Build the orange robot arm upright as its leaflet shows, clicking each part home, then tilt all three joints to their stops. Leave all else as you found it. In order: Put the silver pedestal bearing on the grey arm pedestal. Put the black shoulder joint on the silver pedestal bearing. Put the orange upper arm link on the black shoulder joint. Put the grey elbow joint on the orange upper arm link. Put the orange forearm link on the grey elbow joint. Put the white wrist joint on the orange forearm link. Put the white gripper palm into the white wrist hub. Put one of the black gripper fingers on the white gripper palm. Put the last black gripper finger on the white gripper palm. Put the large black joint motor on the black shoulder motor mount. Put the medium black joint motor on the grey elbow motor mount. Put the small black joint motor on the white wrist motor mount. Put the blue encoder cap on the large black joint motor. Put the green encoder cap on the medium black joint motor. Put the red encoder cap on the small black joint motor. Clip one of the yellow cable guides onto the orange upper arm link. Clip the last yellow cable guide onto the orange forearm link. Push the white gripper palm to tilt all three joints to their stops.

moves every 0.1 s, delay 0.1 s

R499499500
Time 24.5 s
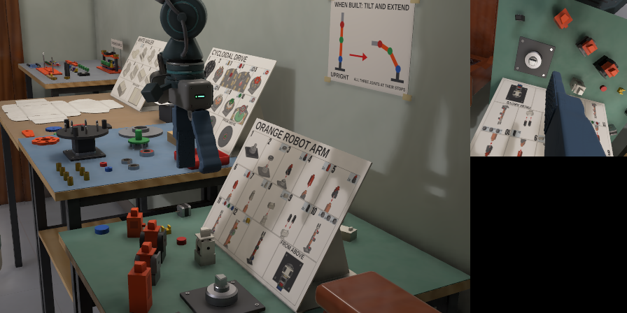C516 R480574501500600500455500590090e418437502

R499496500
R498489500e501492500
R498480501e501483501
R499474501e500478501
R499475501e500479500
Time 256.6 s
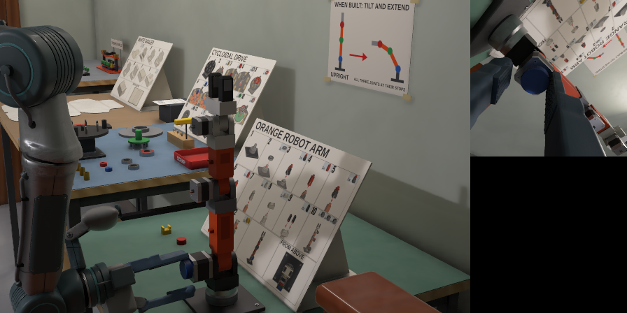C516 R480613493587494549471413541045e430524460

hold
R497497501
R495496502500501500500
R496496502
hold
hold
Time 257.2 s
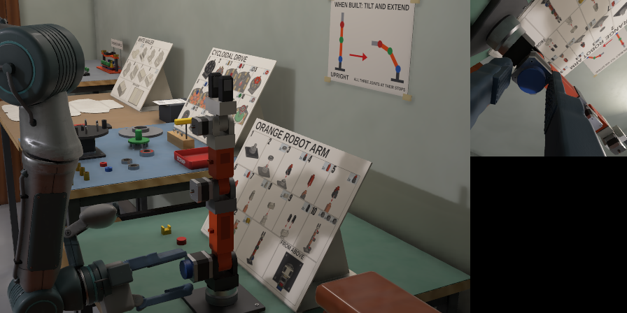C516 R479613494587494548471413541045e430523460

hold
R492499497
R486498493500499499500
R483492491
R484482492
R490465496
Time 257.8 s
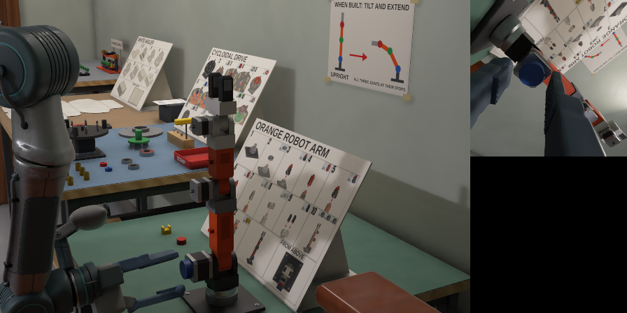C516 R474612491587493549471413541045e429523456

R495453502500498500500
R498449516500493500500
R497454531501487500500
R495467549501480500500
R491479561501475500500
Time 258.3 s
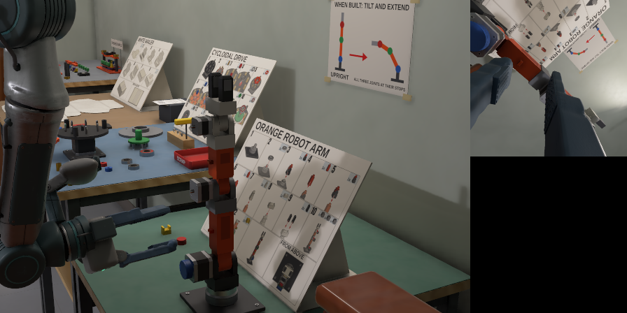C516 R471590497582494556468413538045e430501456

R485487566500472500500
R480492566499470501500
R474494564497469501500
R468496563495468501500
R462498560493467500500
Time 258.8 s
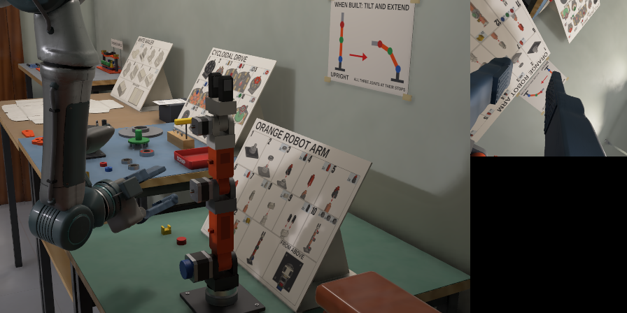C516 R464584530546496589455413519045e433492473

R458501556491466499500
R455504550489465498500
R454506544487464497500
R454508536486465496500
R457510529485466494500
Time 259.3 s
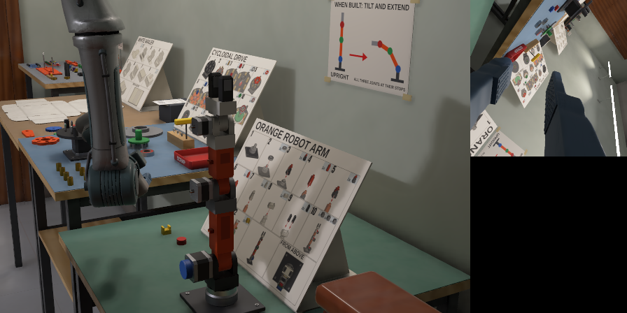C516 R442585558486513598447415503045e433484494

R462512522484467491500
R467513517483467489500
R474513513483469487500
R481513510484470484500
R490511509485471482500
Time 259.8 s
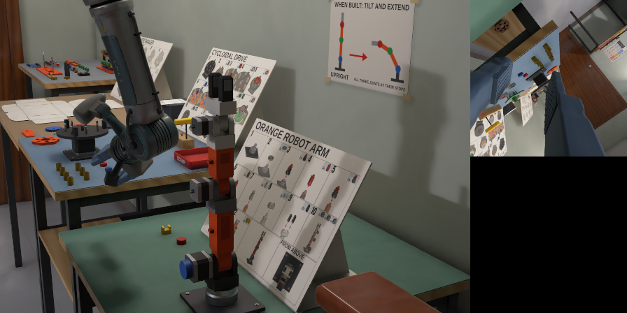C516 R424592569440544567435424492045e428476516

R498510510485472480500
R507507512486473478500
R513503516488474476500
R520497522491475474500
R525492528493476473500
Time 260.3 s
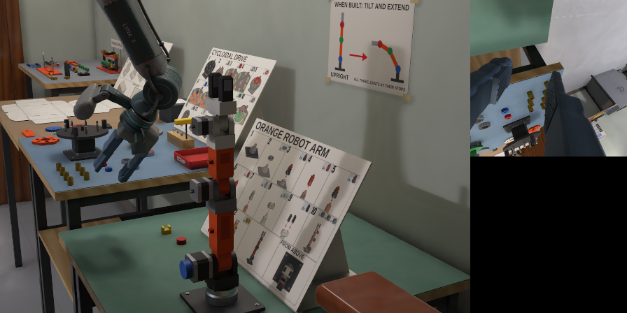C516 R425597575442579520420448471045e416467537

R527487535495477473500
R527482541497478474500
R522480540499482477500
R517481534500487482500
R511486524501491487500
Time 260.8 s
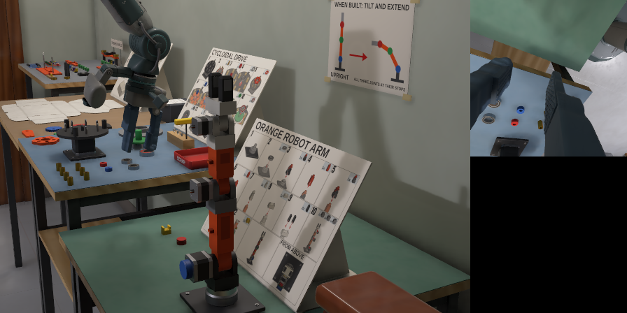C516 R439590594481598496421483441045e401460551

R507490516501494492500
R503494507501497496500
hold
hold
R499499498500500500500
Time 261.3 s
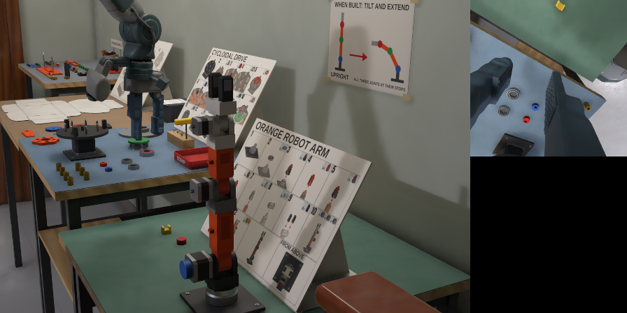C516 R443586602495600496426493433045e396458555

hold
B505498500
B514495500
R501499499 B525492500
B534489500
B543487500
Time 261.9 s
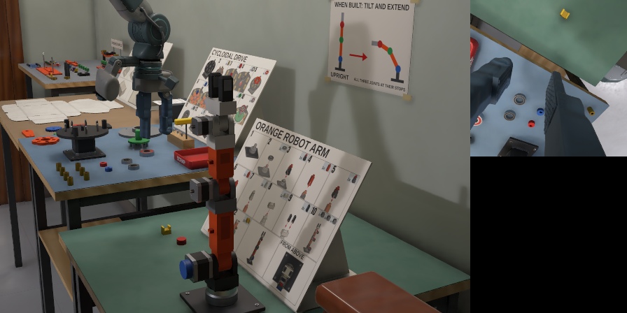C516 R450586603495600496426493433045e402458556

B550484500
B555482501
B559481501
B562480500
B562480500
